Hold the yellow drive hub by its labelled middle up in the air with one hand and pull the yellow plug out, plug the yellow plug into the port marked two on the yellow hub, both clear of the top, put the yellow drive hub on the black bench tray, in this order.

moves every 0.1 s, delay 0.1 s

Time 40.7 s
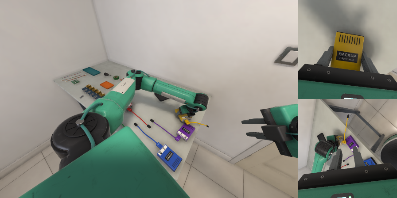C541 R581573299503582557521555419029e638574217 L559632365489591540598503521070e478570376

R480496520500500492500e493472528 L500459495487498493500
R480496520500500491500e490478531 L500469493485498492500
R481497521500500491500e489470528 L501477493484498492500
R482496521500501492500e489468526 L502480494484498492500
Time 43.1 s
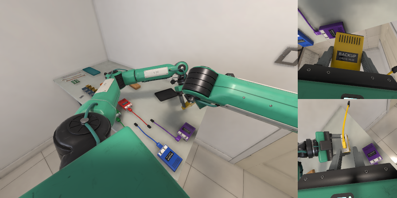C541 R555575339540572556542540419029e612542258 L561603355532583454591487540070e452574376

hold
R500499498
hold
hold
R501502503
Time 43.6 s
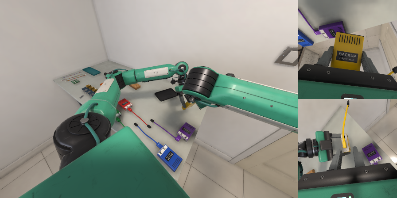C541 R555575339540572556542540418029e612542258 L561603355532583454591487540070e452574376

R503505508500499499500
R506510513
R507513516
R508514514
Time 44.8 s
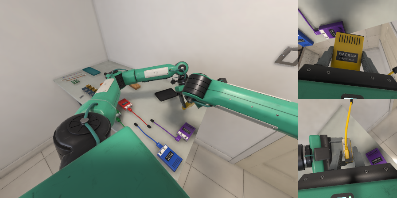C541 R561585349541572556544539419027e611547260 L561603355532583454591487540070e452574376

hold
hold
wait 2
R500496497
R500494496
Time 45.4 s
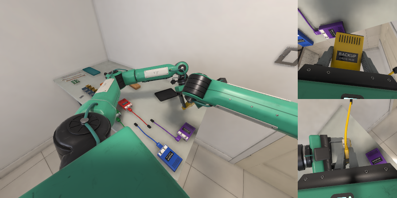C541 R560585349541572556544538419009e611547260 L561603355532583454591487540070e452574376

R500492495
R500490494
R500488494
R500487493500500500500
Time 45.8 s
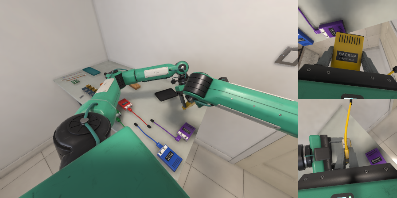C541 R561583348541572556544539419009e611546259 L562602354533582454591487540070e452574376

R500486493
R501490495
R504494498
R508496501e503504498
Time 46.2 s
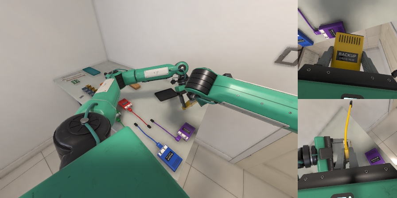C541 R561579346541572556544538419009e612543258 L561603355532583454591487540070e452574376

R510498503
R511500504
R510502505
R508503505
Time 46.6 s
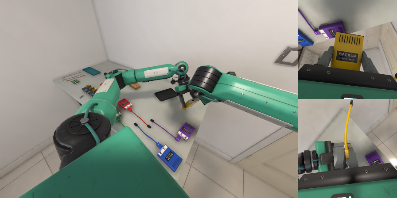C541 R565579348541572556543538419009e614545257 L561603355532583454591487540070e452574376

R505503503
R502501501
R501500500
R500499499
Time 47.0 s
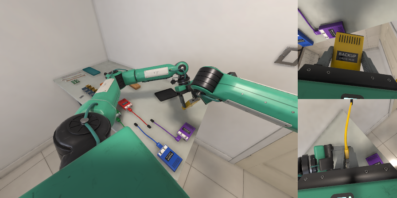C541 R567580350541572556543538419009e614545257 L561603355532583454591487540070e452574376

hold
hold
R499500499
R499502499501500499500
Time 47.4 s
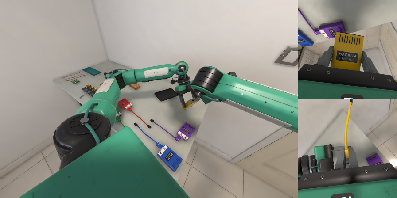C541 R567581350541572556544538419009e614546257 L561603355532583454591487540070e452574376

R499503500
R500503500
R500504501
R500505501
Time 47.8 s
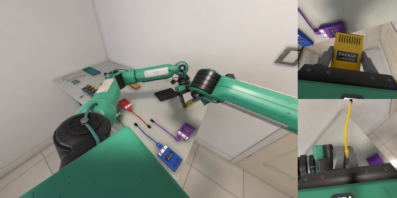C541 R567582351541571556544539419009e614546257 L561603355532583454591487540070e452574376

R499506501
R499507502
R499509503
R499510503
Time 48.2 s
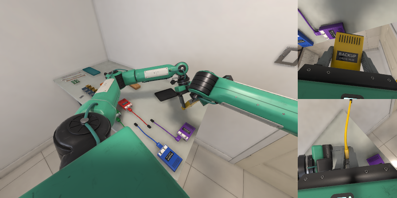C541 R567585352542571556544538419009e613547258 L561605355532583454590488541070e452574376

R500510503
hold
R500502499
R500497497
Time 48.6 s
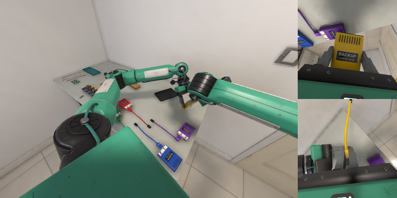C541 R567585352542571556544539419009e613548258 L561605355532583454590488541070e452574376

R500494496
R500493496
R500495497
hold
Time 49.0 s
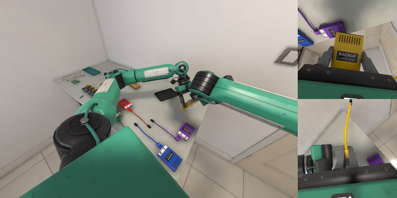C541 R567584351541571556544539419009e613547258 L561603355533583454591486540070e452574376

hold
hold
R500498498
R500500499500500500519
hold
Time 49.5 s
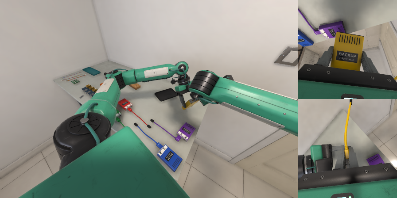C541 R567584352541572556544539419009e613547258 L561603355532583454591487540070e452574376

hold
hold
R499498497
R498496496
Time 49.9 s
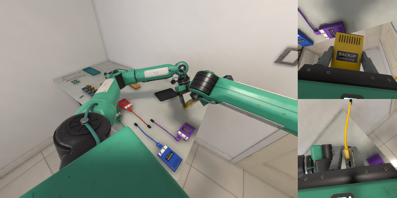C541 R567584351541572556544539419028e613547258 L561603355532583454591487540070e452574376

R496492493
R492485488
R488478482 L499498499501500500500
R486473474 L498499504503503499500
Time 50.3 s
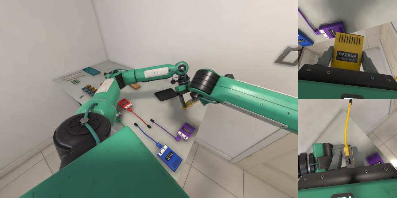C541 R564580348541571556544539419028e613543257 L561603355532583454591487540070e452574376

R486469467e503487494 L496501511506507498500
R491472464 L494503519510510497500
R496477464 L492504524512512497500
R498482469e508481486 L492504525513513497500
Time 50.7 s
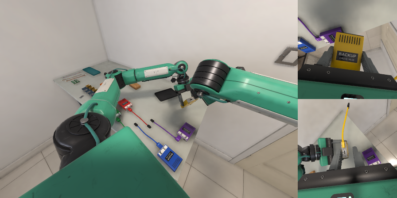C541 R560568335541571557544539419028e616537253 L559605361530586460594480528070e451573376

R499486475e506476485 L492504525513514497500
R500492485e503483490 L492504526514514497500
R500497494 L492505526514513497500
L492504526513513496500
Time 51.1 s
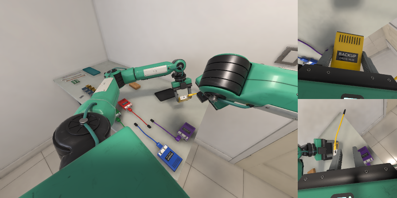C541 R560563327541571557544539419028e617530249 L556607373527592472596473503070e450572377

L492504526513514496500
L493503526513514496500
L493503525513513497500
L493504525513513497500
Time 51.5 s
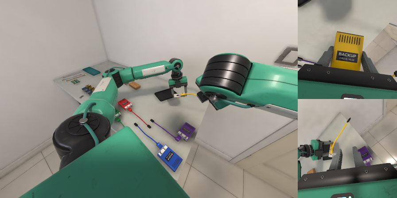C541 R560564327541572556544539419028e617530249 L553610385528595484593469478070e447571376

L493504526514513497500
L492504526514514496500e492498499
L492504525513514496500e491496499
L493504525513513496500e493499499
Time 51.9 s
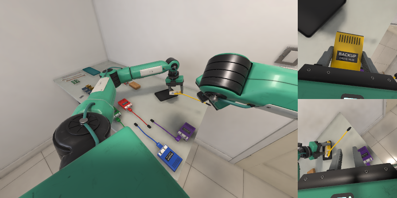C541 R560564327541572556544539419028e617530249 L550612396530595497584472454070e443570375

L494504526513513497500
L494506526513513497500
L493506526513513496500
L492507525513514496500
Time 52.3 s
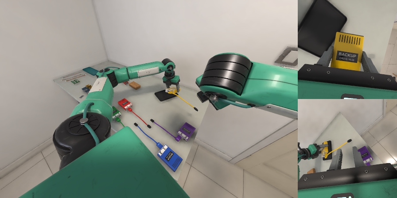C541 R560563327541572556544539419028e617530249 L548615408535593509571479433070e439571375

L493507525513514497500
L494509525514513497500
L494509524513513496500
L494510521511511497500
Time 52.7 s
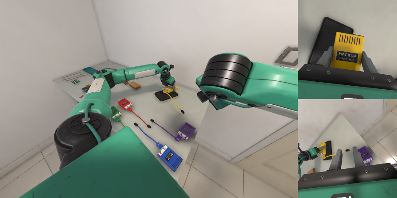C541 R560563327541572556544539419028e617530249 L545620421544588519553492415070e434572373

L495509517509509498500
L497507512507507498500
L498504507505505498500
L499501503
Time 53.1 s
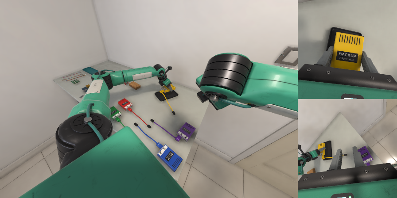C541 R560563327541572556544539419028e617530249 L543624427549584523544499410070e433574372

L499499500
hold
hold
L502504499500500501500
L505512501
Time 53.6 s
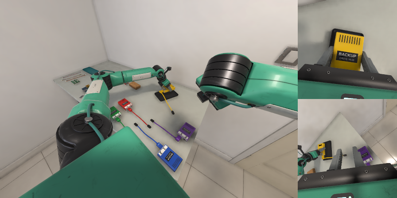C541 R560563327541572556544539419028e617530249 L543625427549584524543500410070e433574373

L507520503
L507524503
L505522502500500501500
L502518500
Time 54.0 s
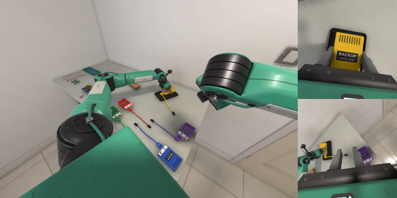C541 R560563327541572556544539419028e617530249 L546634429548584523542500409070e438578373

L501512499
L499507499
L499502499
L499500498
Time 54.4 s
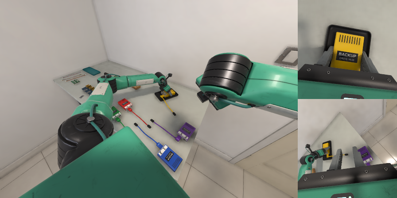C541 R560563327541572556544539419028e617530249 L547639430549584523542501409070e438580373

hold
hold
L500500499500500501510
L500500499500500501508
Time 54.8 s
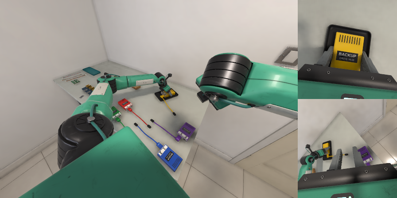C541 R560563327541572556544539419028e617530249 L547639429549584523543501410070e438580373

hold
hold
L499498498
L498495497
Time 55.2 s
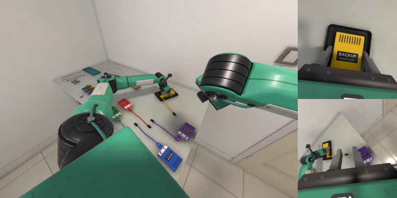C541 R560563327541572556544539419028e617530249 L547640429548585523542501409078e438580373

L495490496
L491481495
L487474492500500500532e487488499
L484468488e481484497
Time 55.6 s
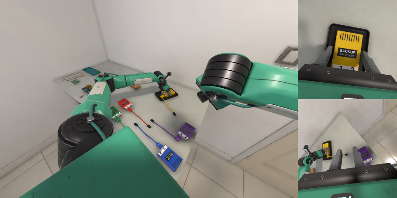C541 R560563327541572556544539419028e617530249 L543633427548585523543501410090e434576372

L483464485
L484463485
L486466486
L488473488
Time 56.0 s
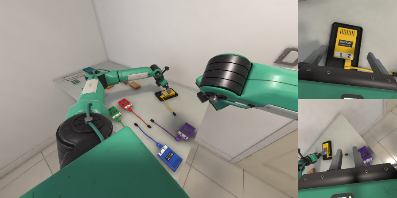C541 R560564327541572556544539419028e617531249 L536619422548585524543501410110e425570370

L491479491
L495487495
hold
L500499498
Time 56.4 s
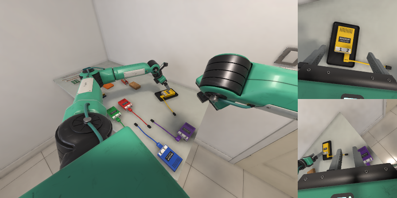C541 R560564327541572556544539419028e618531249 L533614420548585523543501410110e422568369

hold
hold
hold
hold
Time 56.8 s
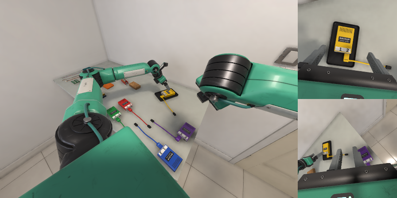C541 R560564327541572556544539419028e617531249 L533614420548585523543501410110e422568369

hold
hold
hold
hold
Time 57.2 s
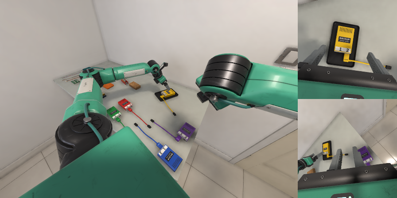C541 R560564327541572556544539419028e617531249 L533614420548585523543501410110e422568369

done
